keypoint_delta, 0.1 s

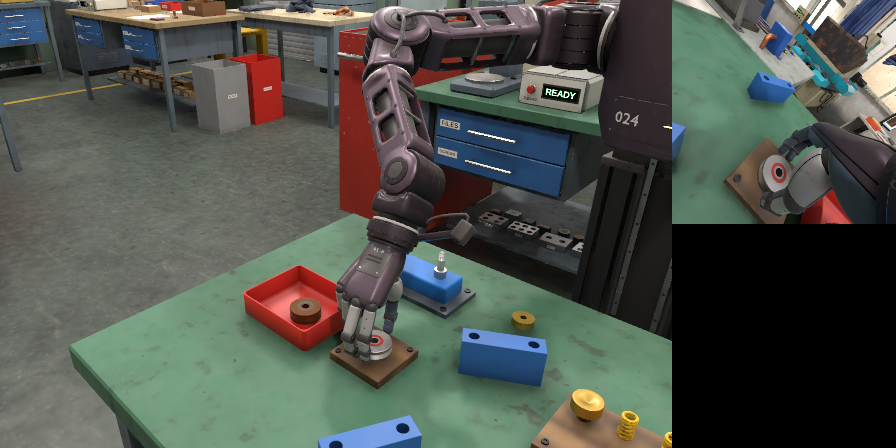R 46 432 542, 0 100 0, -59 0 -80, 49, tips 13 9 105, 20 71 106, 5 69 106, -8 34 55, -17 33 50. Base. Camera 1284, 0 45 89, 100 1 0

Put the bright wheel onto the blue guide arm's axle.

R500505500495499494504500506t500504500i500496500m500495500l500500499 B500500500
